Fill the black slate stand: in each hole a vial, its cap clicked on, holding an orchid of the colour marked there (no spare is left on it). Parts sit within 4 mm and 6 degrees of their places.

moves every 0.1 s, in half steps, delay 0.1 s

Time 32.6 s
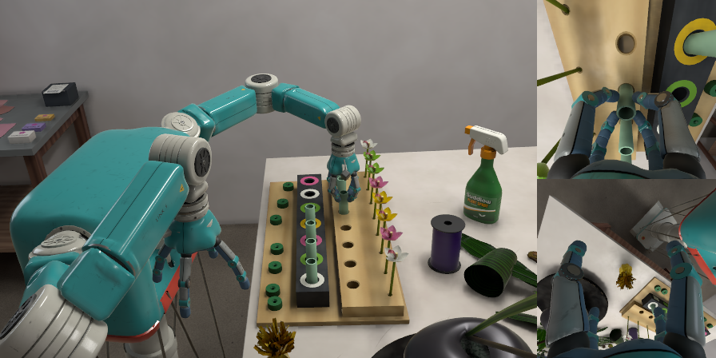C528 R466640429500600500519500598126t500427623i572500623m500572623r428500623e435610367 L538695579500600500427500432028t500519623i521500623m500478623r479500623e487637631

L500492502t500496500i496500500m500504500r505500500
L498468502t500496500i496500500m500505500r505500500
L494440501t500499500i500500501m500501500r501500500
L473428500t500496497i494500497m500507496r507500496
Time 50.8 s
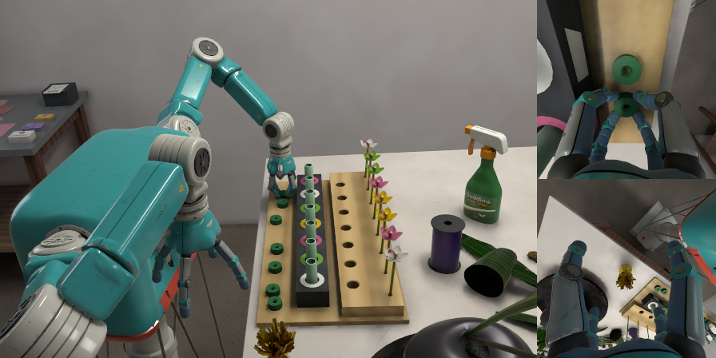C528 R466640429500600500519500598126t500427623i572500623m500572623r428500623e435610367 L497711616500600500426500432030t500522624i523500623m500478624r480500624e446614645

L498440500t500487494i482500492m500519491r517500491
L496416499e459468491
L500402498t500492497i488500496m500513495r510500496
L518404502
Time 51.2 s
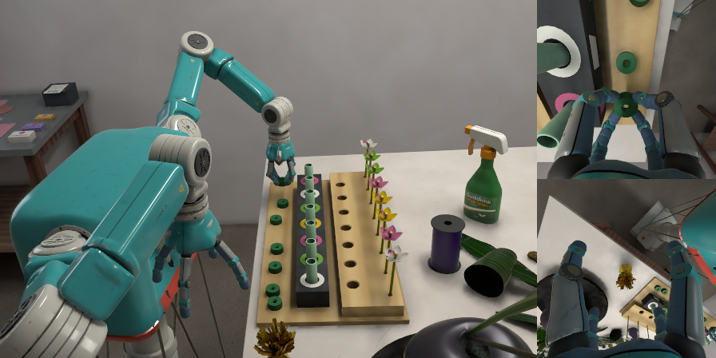C528 R466640429500600500519500598126t500427623i572500623m500572623r428500623e435610367 L497697616500600500427500432027t500520623i521500623m500480623r481500623e441609643

L540416505t500490496i487500494m500514494r512500494
L566446509i486500493m500515493r513500493
L582478510r513500494
L572500508i485500494m500516493r514500494
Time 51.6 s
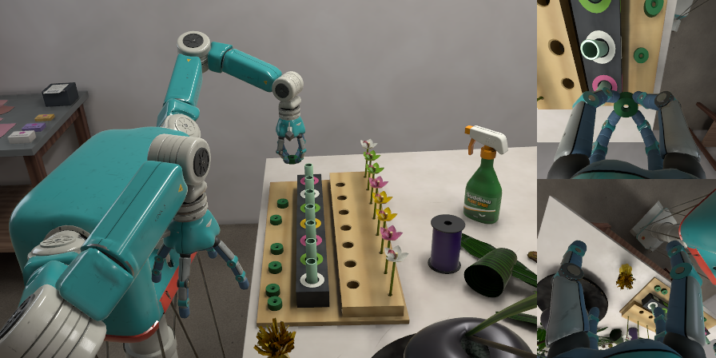C528 R466640429500600500519500598126t500427623i572500623m500572623r428500623e435610367 L508683618500600500427500432027t500520623i521500623m500480623r481500623e441608643

L550510505
L524508503
hold
hold
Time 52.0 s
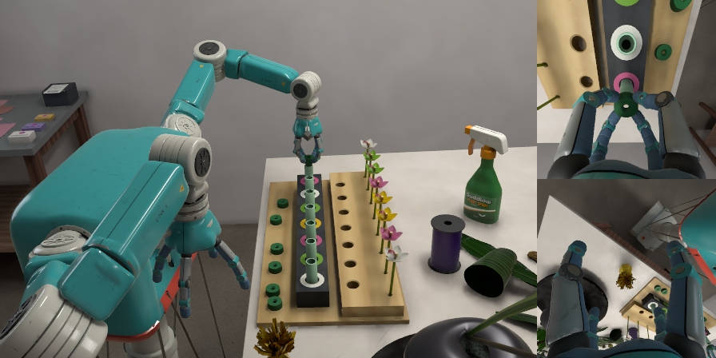C528 R466640429500600500519500598126t500427623i572500623m500572623r428500623e435610367 L517684619500600500427500432027t500520623i521500623m500480623r481500623e451616645

hold
L498510502t500487494i482500491m501519491r518500491
L496522501t500480489i472500484m501528483r527500484
L496526501t500477487i469500480m501532479r530500480
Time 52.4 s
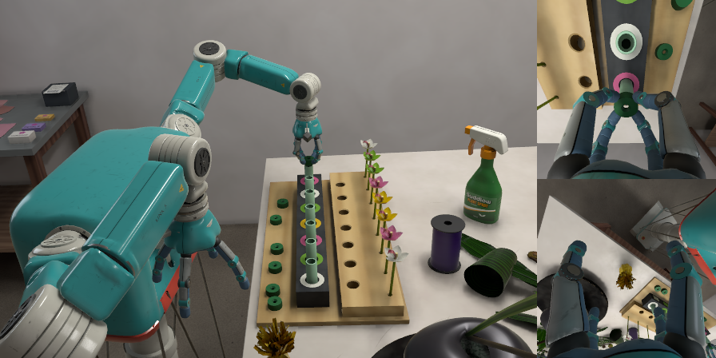C528 R466640429500600500519500598126t500427623i572500623m500572623r428500623e435610367 L517686619500600501427500432027t500520623i521500623m500480623r481500623e451616645

L498524502m501532479
L500524500m501532479r530500480
L498526500t500477486i468500479m501533478r531500479
L498526502t500476485i467500478m501534476r532500478
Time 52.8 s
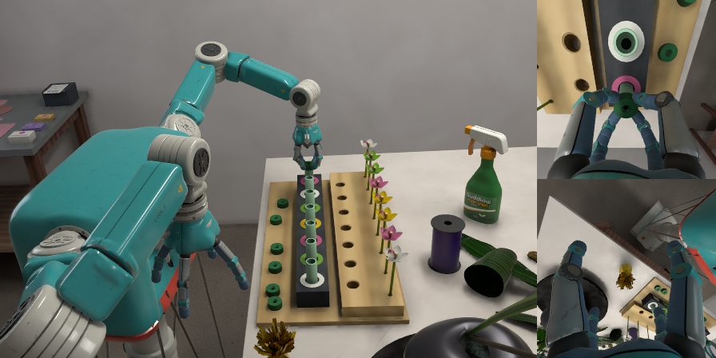C528 R466640429500600500519500598126t500427623i572500623m500572623r428500623e435610367 L517690619501600501427501432026t500520623i521500622m500480623r481500622e452617645

Lr533500477
hold
hold
L498524502
L498528502
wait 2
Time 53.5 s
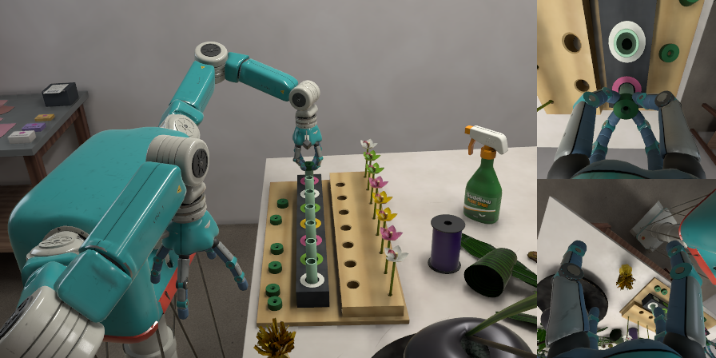C528 R465640429501600500519500598126t500427623i572500623m500572623r428500623e435610367 L517691619501600501427502432025t500519622i521500622m500481622r482500622e452617645

hold
L497512503t500487494i481500491m500519491r518500491
L497498503t500500501i499500500m500501500r501500500
L500496502498500502500t500501500i501500500m500499500r499500500
L498494500t500502500i502500500m500498500r498500500
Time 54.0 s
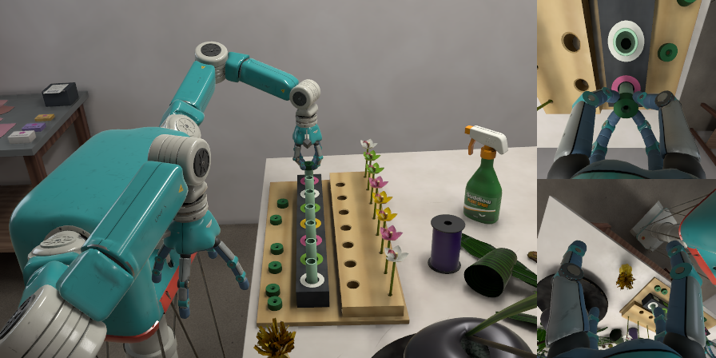C528 R466640429500600500519500598126t500427623i572500623m500572623r428500623e435610367 L517690619500600500427500432029t500521623i522500623m500479623r480500623e451617645

L496494499t500503499i503500500m500497500r497500500
L498490500t500505500i505500500m500494500r494500500
L500478502t500505500r494500500
L494466499
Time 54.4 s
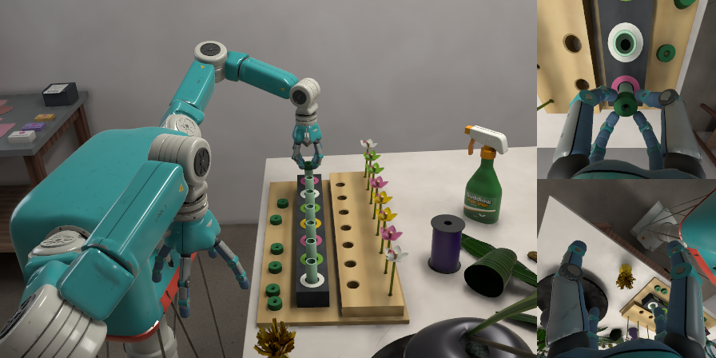C528 R466640429500600500519500598126t500427623i572500623m500572623r428500623e435610367 L517689619500600500427500432037t500525623i526500623m500475623r476500623e451616645

L471466481
L449474462m500499500r498500500
L433488452
L426504448
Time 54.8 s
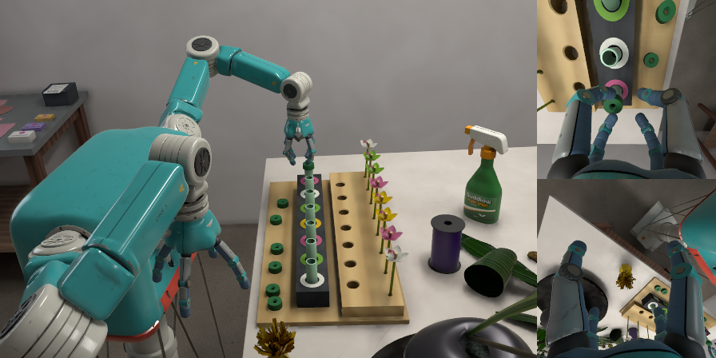C528 R466640429500600500519500598126t500427623i572500623m500572623r428500623e435610367 L509683614500600500427500432042t500528623i528500623m500472623r472500623e446612644

L434534454
L452560467
L475578482
L491582494
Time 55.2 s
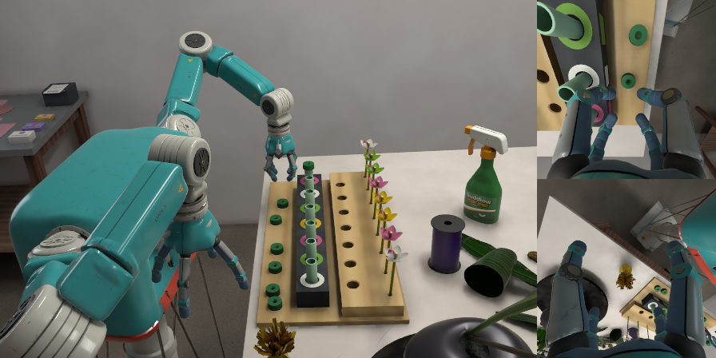C528 R466640429500600500519500598126t500427623i572500623m500572623r428500623e435610367 L497692605500600500427500432042t500528623i528500623m500472623r472500623e442609643

L498570498
L500548500502500500500
L498524502
L500506500
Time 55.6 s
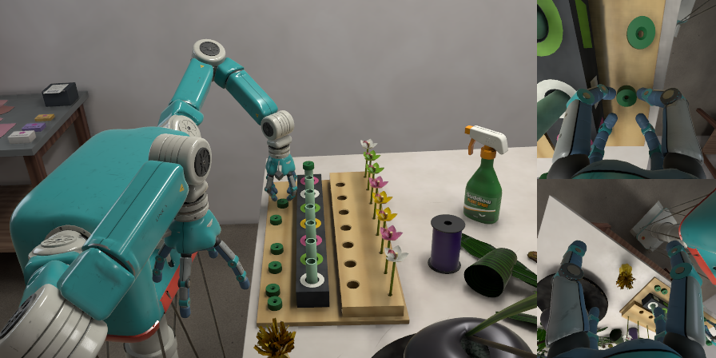C528 R466640429500600500519500598126t500427623i572500623m500572623r428500623e435610367 L496706604500600500427500432042t500528623i528500623m500472623r472500623e448615645

L500498500
hold
hold
hold
L498518500t500496500i496500500m500505500r504500500
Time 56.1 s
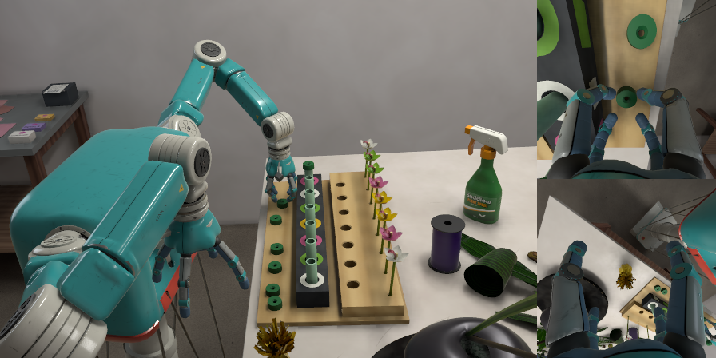C528 R466640429500600500519500598126t500427623i572500623m500572623r428500623e435610367 L497706604500600500427500432042t500528623i528500623m500472623r472500623e449616645

L498534500
L500524502i496500500m500505500
L500506502t500496500i496500500m500505500r504500500
Li496500500m500505500r504500500
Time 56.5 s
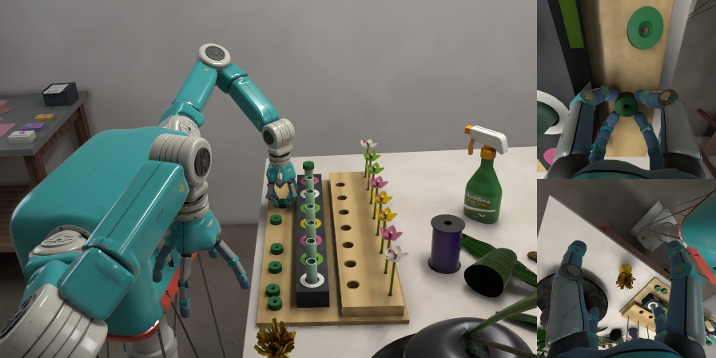C528 R466640429500600500519500598126t500427623i572500623m500572623r428500623e435610367 L497711604500600500427500432034t500524623i524500623m500477623r475500623e451618646

Lt500496500i496500500m500505500
Lt500501500i496500500m500500499r504500500
L500494500i501500500m500500499r504500500
L500470500t500497499i497500499m500505498r503500499
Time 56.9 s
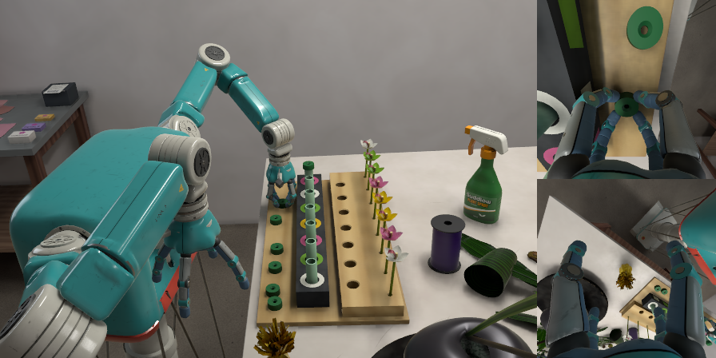C528 R466640429500600500519500598126t500427623i572500623m500572623r428500623e435610367 L496711604500600500427500432031t500523623i522500623m500478623r478500623e451618646

L498440500t500492498i490500496m500512496r509500496
L496416499t500491497i487500495m500514495r511500495
L500404498498500500500e461466493
L518406494
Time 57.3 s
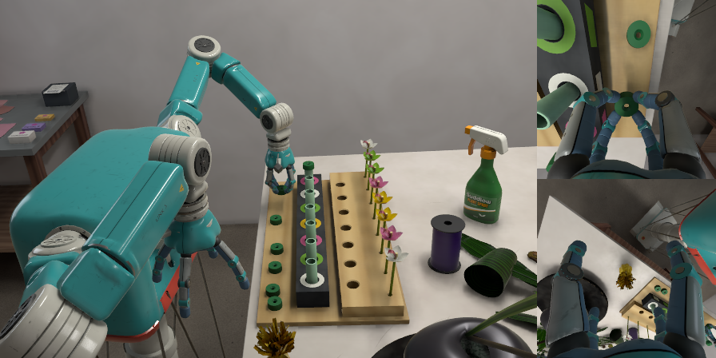C528 R466640429500600500519500598126t500427623i572500623m500572623r428500623e435610367 L497697604500600500427500432027t500521623i521500623m500480623r480500623e446612644

L541416491t500492497i488500495m500513495
L565448486t500491496i487500494m500515493r512500494
L582478482t500490496i486500494m500516493r513500494
L571500483t500490495i485500493m500516492r514500494
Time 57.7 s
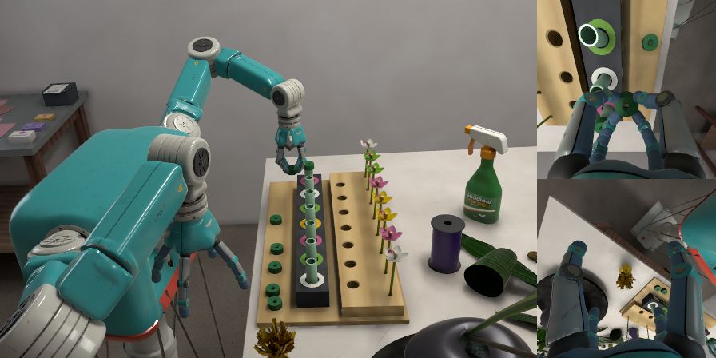C528 R466640429500600500519500598126t500427623i572500623m500572623r428500623e435610367 L507683602500600500427500432027t500521623i521500623m500481623r480500622e448613644

L547510490r513500494
L522506495
hold
hold
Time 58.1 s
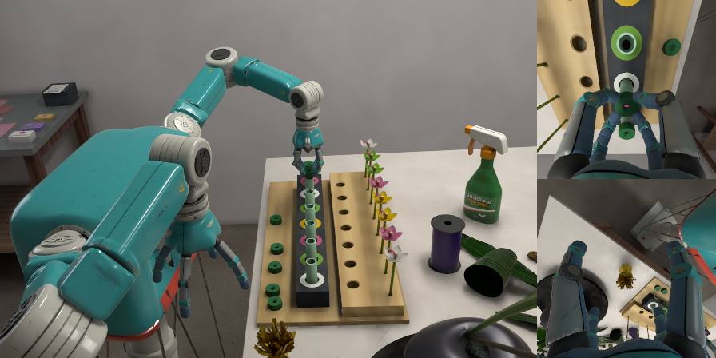C528 R466640429500600500519500598126t500427623i572500623m500572623r428500623e435610367 L517684599500600500427500432027t500521622i520500623m500481623r480500622e459621644

hold
L500512502t500487494i482500491m500520490r517500492
L497524503t500480490i472500483m500529482r526500485
L497526503t500477487i469500479m500533478r530500481
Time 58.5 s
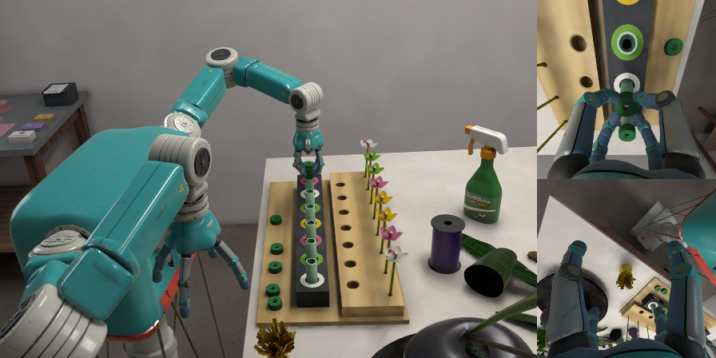C528 R466640429500600500519500598126t500427623i572500623m500572623r428500623e435610367 L517686600500600500427500432026t500521622i520500623m500481623r480500622e460621644

L498526502i469500479m500533477
L498528500
L498534502t500477486i468500479m499534476r531500480
L499534504i468500478r531500479
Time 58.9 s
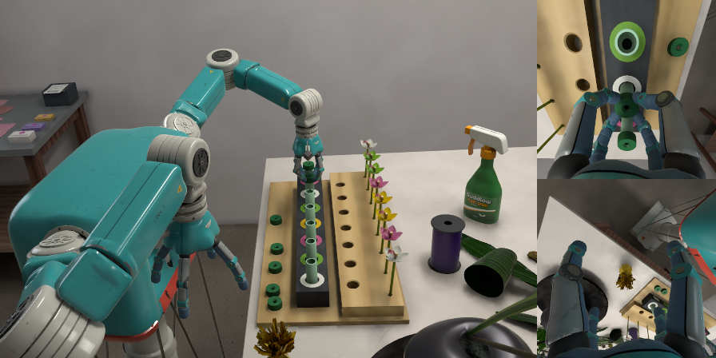C528 R465640429501600500519500598126t500427623i572500623m500572623r428500623e435610367 L517690600501600500427501432025t500520622i519500622m500481622r481500622e460622644

hold
hold
hold
L498516502t500482491i475500485m500527484r525500486
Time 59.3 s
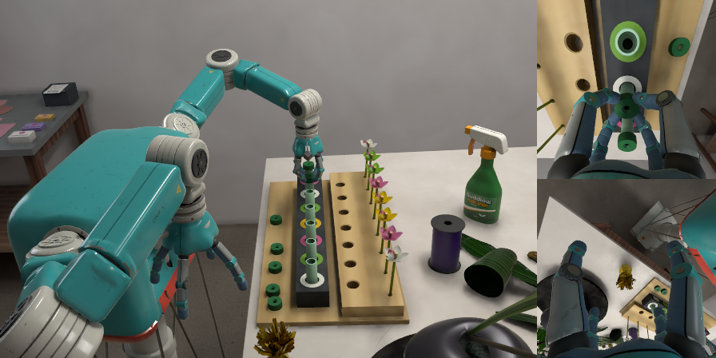C528 R465641429501600500519500598126t500427623i572500623m500572623r428500623e435610367 L517690600502600500427501432025t500520621i519500621m500481622r481500621e460622644

L498502502t500494497i490500496m500510496r509500496
L500500502t500501500i500500501m500499500r499500500
L498500502t500502500i501500500m500498500r498500500
L496498501t500503500i502500500m500498500r497500500
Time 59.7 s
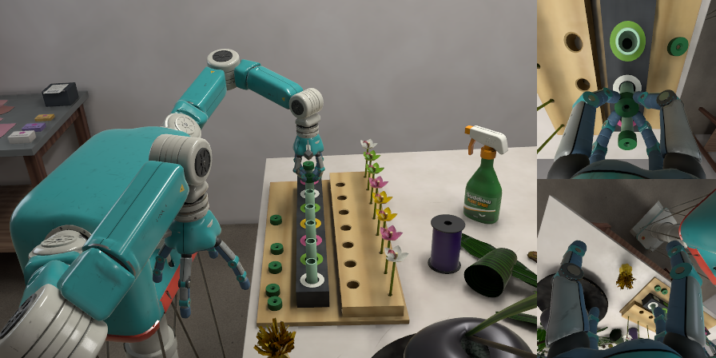C528 R466640429500600500519500598126t500427623i572500623m500572623r428500623e435610367 L517689600500600500427500432029t500522622i521500623m500479623r479500622e460622644

L498494502t500504500i503500499m500497500r497500500
L498478500
L493462496t500501500i503500500m500495500r498500500
L466464478t500501501i504500501m500495500r497500501
